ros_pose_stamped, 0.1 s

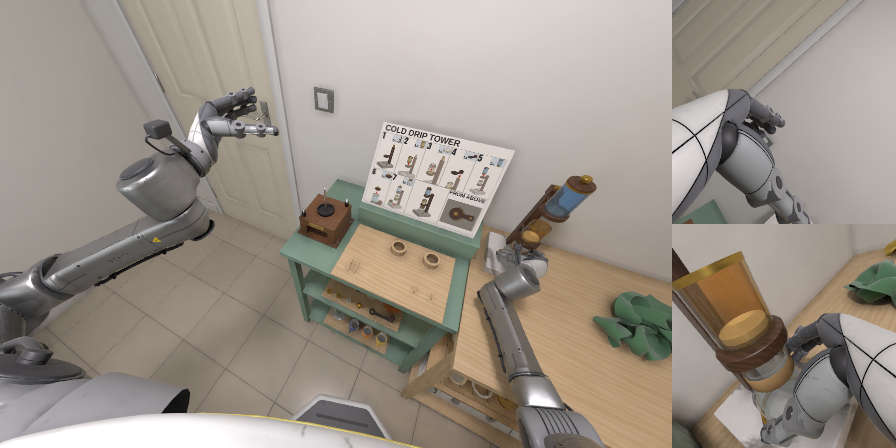R 699 -510 71, 83 3 -56, 4 -100 1, 83, tips 10 1 134, 26 100 135, 7 100 136, -11 44 67. L 580 243 543, 64 -77 1, -76 -64 -14, 104, tips 9 10 133, 25 -112 135, 7 -113 135, -11 -113 131. Base. Camera 132 14 749, 66 11 -75, 17 -99 0
right_pose: {position: {x: 0.6991, y: -0.5103, z: 0.0707}, orientation: {x: -0.882, y: -0.020, z: -0.470, w: 0.004}}
right_gripper: {position: 0.0835}
right_thumb: {thumb_x: 0.0104, thumb_y: 0.0007, thumb_z: 0.1336}
right_index: {index_x: 0.0261, index_y: 0.1004, index_z: 0.1352}
right_middle: {middle_x: 0.0071, middle_y: 0.1003, middle_z: 0.1355}
right_ring: {ring_x: -0.0107, ring_y: 0.0438, ring_z: 0.0670}
left_pose: {position: {x: 0.5801, y: 0.2433, z: 0.5434}, orientation: {x: 0.615, y: -0.342, z: 0.663, w: 0.255}}
left_gripper: {position: 0.1037}
left_thumb: {thumb_x: 0.0088, thumb_y: 0.0099, thumb_z: 0.1331}
left_index: {index_x: 0.0249, index_y: -0.1125, index_z: 0.1348}
left_middle: {middle_x: 0.0065, middle_y: -0.1126, middle_z: 0.1353}
left_ring: {ring_x: -0.0114, ring_y: -0.1132, ring_z: 0.1313}
base: {forward: 0.0000, left: 0.0000, turn_left: 0.000}

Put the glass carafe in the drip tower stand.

right_pose: {position: {x: 0.6990, y: -0.5104, z: 0.0708}, orientation: {x: -0.882, y: -0.020, z: -0.470, w: 0.003}}
right_gripper: {position: 0.0827}
right_thumb: {thumb_x: 0.0104, thumb_y: 0.0017, thumb_z: 0.1336}
right_index: {index_x: 0.0260, index_y: 0.1009, index_z: 0.1352}
right_middle: {middle_x: 0.0070, middle_y: 0.1008, middle_z: 0.1355}
right_ring: {ring_x: -0.0106, ring_y: 0.0437, ring_z: 0.0707}
left_pose: {position: {x: 0.5800, y: 0.2433, z: 0.5434}, orientation: {x: 0.615, y: -0.343, z: 0.663, w: 0.255}}
base: {forward: -0.0001, left: -0.0001, turn_left: 0.000}
